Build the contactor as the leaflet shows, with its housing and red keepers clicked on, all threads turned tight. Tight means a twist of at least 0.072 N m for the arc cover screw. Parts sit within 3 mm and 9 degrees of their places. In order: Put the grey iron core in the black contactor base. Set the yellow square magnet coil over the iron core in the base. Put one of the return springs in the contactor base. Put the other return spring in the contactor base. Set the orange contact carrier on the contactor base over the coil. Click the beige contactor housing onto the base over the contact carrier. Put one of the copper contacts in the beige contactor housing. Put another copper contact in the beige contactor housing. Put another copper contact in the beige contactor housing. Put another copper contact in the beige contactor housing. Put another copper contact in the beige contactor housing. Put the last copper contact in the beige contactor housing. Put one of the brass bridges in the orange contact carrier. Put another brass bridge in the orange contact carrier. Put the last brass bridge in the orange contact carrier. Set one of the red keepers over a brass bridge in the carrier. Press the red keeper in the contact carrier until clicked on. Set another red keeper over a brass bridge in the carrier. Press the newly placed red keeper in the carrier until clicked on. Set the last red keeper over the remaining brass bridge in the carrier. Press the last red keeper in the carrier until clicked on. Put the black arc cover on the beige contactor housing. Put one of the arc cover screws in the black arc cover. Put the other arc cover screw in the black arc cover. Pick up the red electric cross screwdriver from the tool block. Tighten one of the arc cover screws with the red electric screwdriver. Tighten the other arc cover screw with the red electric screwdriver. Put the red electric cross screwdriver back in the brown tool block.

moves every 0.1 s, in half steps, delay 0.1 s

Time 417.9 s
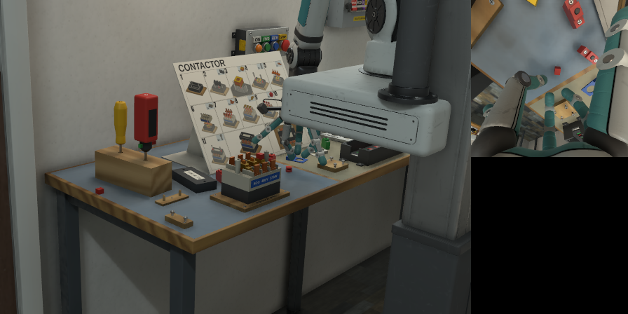C518 R546624648500600500575500566029t500480647i613463629m517524647r489515647l391464632e558468609

R489506509500574500500t500507496i498501502m498497497r503495497l498500498
R487506509502570500500t500501500i499500500m499498500r499500500l497499497
R491504509502558500500t500498501m498497501r499502501
R494502505500542502500i501500499
R498500502500524502500t500501500m499499499r501500500
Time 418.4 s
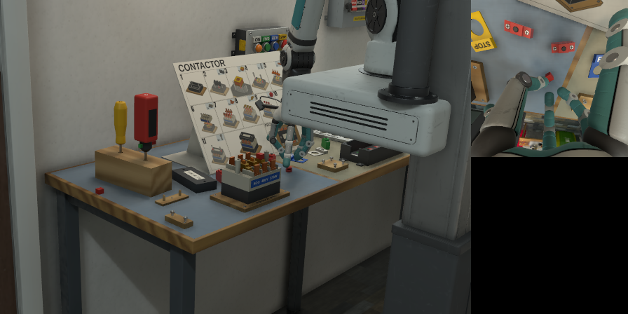C518 R542626651500600500600500507022t500483646i611463630m513518647r489514646l391464633e555471610

R500500500500508500500t500499501m499498500r500500501l496499496
Rt500499500
hold
hold
R502516498500496500500
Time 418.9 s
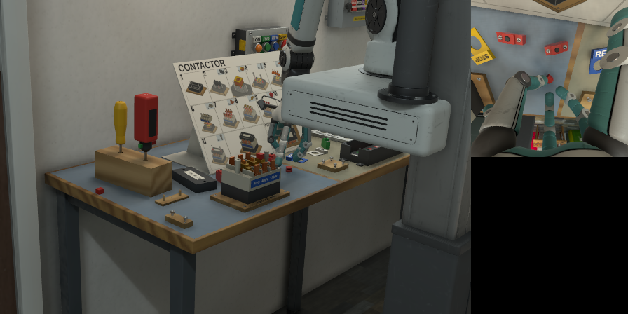C518 R542627652500600500600500497022t500481646i613463629m512516647r489515647l390464632e555472611

R502532498500494500500
R502536498
R502530498
R502518498
hold
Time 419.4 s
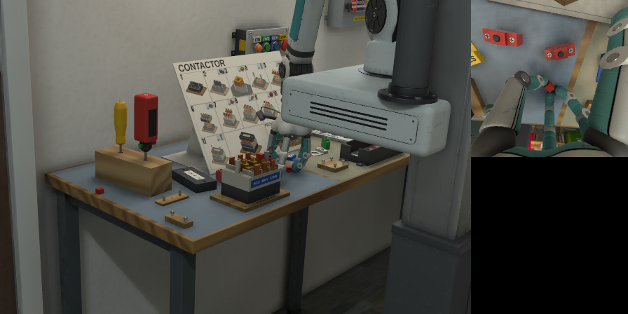C518 R542634651500600499600500500022t500481646i613463629m511515647r489515647l390464632e554477614

hold
R500500498500498500500t500501500m499499500r502498500l497499497
Rt500504500m497496500r503496500
Rr503495500
R500500500t500504500m496496499r504494499
Rm498497500r504494499
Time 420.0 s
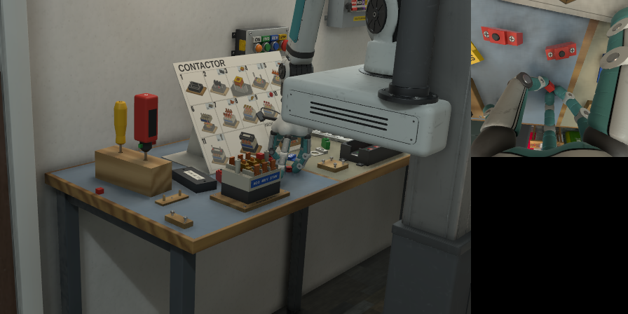C518 R542634651500600499600500500017t500484646i613463629m510513647r490514648l390464632e554477615

Rt500501500m499499500r502498499
Rt500504498i499500501m498496498r503496497l498499498
Rt500507496i495502505m496494496r505494496l501500500
Rt500508495i494502505m495493495r505493495l504501503
Rt500508496i494502505l506502505
